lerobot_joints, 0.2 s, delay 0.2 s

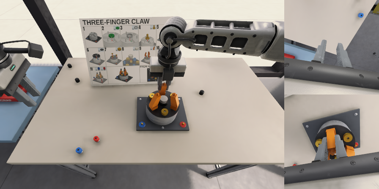R joints 87 27 -95 95 -94 84 69, 446 -82 124, 1 0 -100, -1 -100 0, 17. L joints 96 78 -91 126 94 -94 -34, 337 313 198, 0 0 -100, -99 -15 0, 26. Torso joints 477. Base. Head 0 52. Camera 114 0 494, 62 0 -78, 0 -100 0
{"right_j1.pos": 86.5, "right_j2.pos": 27.2, "right_j3.pos": -94.6, "right_j4.pos": 95.4, "right_j5.pos": -94.1, "right_j6.pos": 84.1, "right_j7.pos": 69.0, "right_grip.pos": 16, "left_j1.pos": 96.0, "left_j2.pos": 78.4, "left_j3.pos": -91.0, "left_j4.pos": 125.5, "left_j5.pos": 93.7, "left_j6.pos": -93.6, "left_j7.pos": -33.9, "left_grip.pos": 24, "t1.pos": 477.0, "forward.pos": 0.0, "left.pos": 0.0, "turn_left.pos": 0.0, "pan.pos": -0.1, "tilt.pos": 51.7}

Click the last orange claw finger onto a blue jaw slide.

{"right_j1.pos": 87.0, "right_j2.pos": 27.5, "right_j3.pos": -94.3, "right_j4.pos": 96.1, "right_j5.pos": -93.6, "right_j6.pos": 84.6, "right_j7.pos": 69.2, "right_grip.pos": 0, "left_j1.pos": 96.1, "left_j2.pos": 78.5, "left_j3.pos": -90.9, "left_j4.pos": 125.6, "left_j5.pos": 93.9, "left_j6.pos": -93.7, "left_j7.pos": -33.9, "left_grip.pos": 24, "t1.pos": 476.9, "forward.pos": 0.0, "left.pos": 0.0, "turn_left.pos": 0.0, "pan.pos": 0.0, "tilt.pos": 51.6}
